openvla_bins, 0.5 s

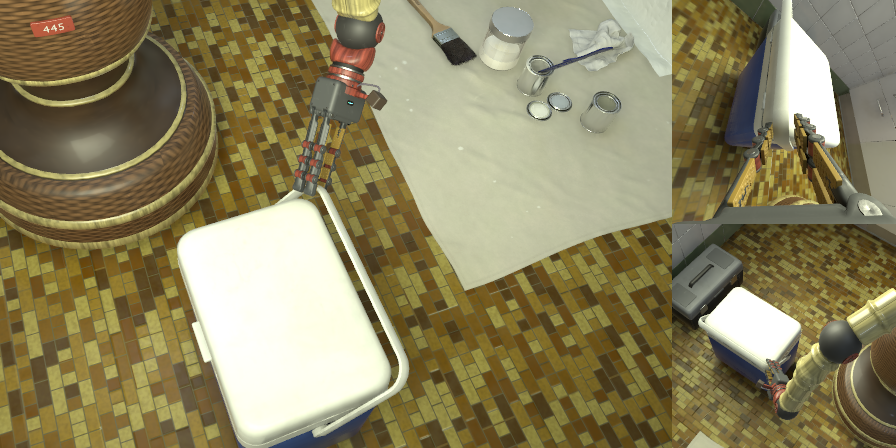R -38 -72 1172, -28 95 12, -57 -7 -82, 33. Camera 1340, 9 -50 -86

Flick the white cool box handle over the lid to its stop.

75 130 83 108 198 111 63
